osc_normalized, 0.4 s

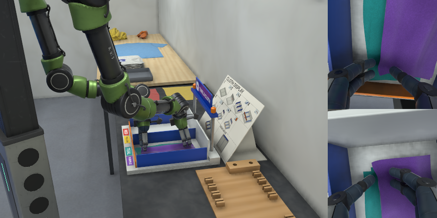R 563 -75 51, 19 -12 -97, -47 -88 2, 25, tips 0 -22 145, 12 21 147, -12 21 147. L 397 17 51, 1 1 -100, -47 -88 -2, 25, tips 0 21 145, 12 -21 147, -12 -20 147. Base. Camera -298 -1047 795, 55 73 -41, 79 -61 -2

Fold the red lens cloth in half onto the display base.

[-0.028, -0.012, 0.117, 0.000, 0.000, 0.000, 0.59, 0.000, 0.000, 0.000, 0.000, 0.000, 0.000, 0.000, 0.000, 0.000, -0.021, -0.002, 0.125, -0.001, 0.002, 0.014, 0.60, 0.000, 0.000, 0.000, 0.000, 0.000, 0.000, 0.000, 0.000, 0.000, 0.000, 0.000, 0.000]
